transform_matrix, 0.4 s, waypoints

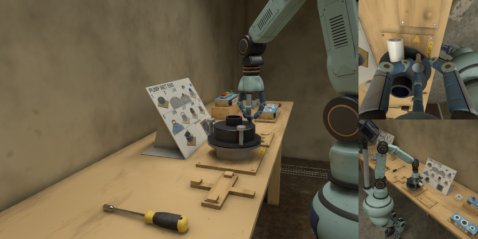R 269 -206 146, 0 0 -100, -89 45 0, 23, tips 0 -19 146, 17 9 146, -18 10 146. Base. Camera 86 792 372, 42 -88 -23, -91 -42 -4
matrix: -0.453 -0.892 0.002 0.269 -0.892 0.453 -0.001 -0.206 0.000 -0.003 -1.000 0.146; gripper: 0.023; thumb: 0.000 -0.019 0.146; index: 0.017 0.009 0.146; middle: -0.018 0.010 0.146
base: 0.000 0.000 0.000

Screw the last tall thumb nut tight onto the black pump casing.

matrix: -0.204 -0.979 0.003 0.270 -0.979 0.204 -0.001 -0.205 0.000 -0.003 -1.000 0.146; gripper: 0.032; thumb: 0.000 -0.024 0.146; index: 0.020 0.011 0.146; middle: -0.021 0.012 0.146
